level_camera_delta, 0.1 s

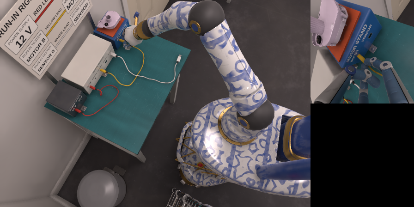R -174 962 652, -55 77 31, 68 63 -37, 20, tips 0 28 101, 7 11 145, -8 11 145. Base. Camera 1021, -2 95 32, 100 2 0

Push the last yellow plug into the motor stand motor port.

R500502499500500501482t500500500i487491492m511490494 B500500500
